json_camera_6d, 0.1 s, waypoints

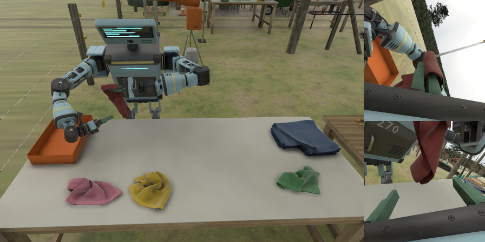R -428 -9 1319, 70 -38 60, 58 -19 -80, 110. L -386 -175 1250, -98 7 -16, -5 -99 -9, 5. Base. Camera 931, 1 -81 -58
{"right": {"position": [-0.428, -0.009, 1.319], "rotation": [-0.415, -0.906, -0.088, 0.576, -0.186, -0.796], "gripper": 0.110}, "left": {"position": [-0.386, -0.175, 1.250], "rotation": [0.166, 0.085, -0.983, -0.054, -0.994, -0.095], "gripper": 0.005}, "base": [0.000, 0.000, 0.000]}

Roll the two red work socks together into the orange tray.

{"right": {"position": [-0.423, -0.012, 1.322], "rotation": [-0.327, -0.918, -0.222, 0.647, -0.046, -0.761], "gripper": 0.110}, "left": {"position": [-0.387, -0.175, 1.250], "rotation": [0.179, 0.087, -0.980, -0.059, -0.993, -0.099], "gripper": 0.002}, "base": [0.000, 0.000, 0.000]}
